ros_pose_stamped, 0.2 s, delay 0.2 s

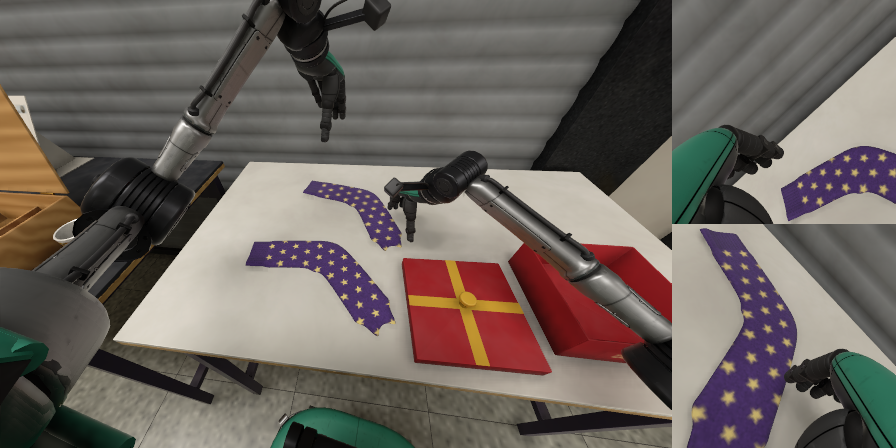R 579 -17 883, -2 3 -100, 90 43 -1, 96, tips 15 -12 123, 21 106 124, 4 106 125, -13 107 122, -28 104 102. L 599 156 1104, 0 0 -100, -100 0 0, 96, tips 15 12 123, 21 -106 124, 4 -106 125, -13 -107 122, -28 -104 102. Base. Head 15 37. Camera 145 23 1283, 68 21 -71, 26 -97 -4
right_pose: {position: {x: 0.5787, y: -0.0173, z: 0.8833}, orientation: {x: -0.533, y: -0.846, z: -0.008, w: 0.019}}
right_gripper: {position: 0.0960}
right_thumb: {thumb_x: 0.0150, thumb_y: -0.0121, thumb_z: 0.1231}
right_index: {index_x: 0.0211, index_y: 0.1057, index_z: 0.1242}
right_middle: {middle_x: 0.0040, middle_y: 0.1063, middle_z: 0.1253}
right_ring: {ring_x: -0.0125, ring_y: 0.1067, ring_z: 0.1216}
right_little: {little_x: -0.0282, little_y: 0.1044, little_z: 0.1022}
left_pose: {position: {x: 0.5990, y: 0.1561, z: 1.1039}, orientation: {x: 0.707, y: -0.707, z: -0.001, w: 0.001}}
left_gripper: {position: 0.0960}
left_thumb: {thumb_x: 0.0151, thumb_y: 0.0120, thumb_z: 0.1231}
left_index: {index_x: 0.0211, index_y: -0.1057, index_z: 0.1242}
left_middle: {middle_x: 0.0040, middle_y: -0.1062, middle_z: 0.1253}
left_ring: {ring_x: -0.0125, ring_y: -0.1069, ring_z: 0.1215}
left_little: {little_x: -0.0281, little_y: -0.1044, little_z: 0.1022}
base: {forward: 0.0000, left: 0.0000, turn_left: 0.000}
head: {pan: 0.261, tilt: 0.647}

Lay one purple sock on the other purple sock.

right_pose: {position: {x: 0.5760, y: 0.0064, z: 0.8829}, orientation: {x: -0.509, y: -0.861, z: 0.000, w: -0.005}}
right_thumb: {thumb_x: 0.0149, thumb_y: -0.0120, thumb_z: 0.1231}
right_index: {index_x: 0.0211, index_y: 0.1056, index_z: 0.1243}
right_ring: {ring_x: -0.0126, ring_y: 0.1067, ring_z: 0.1216}
left_pose: {position: {x: 0.5988, y: 0.1558, z: 1.1037}, orientation: {x: 0.707, y: -0.707, z: -0.001, w: 0.002}}
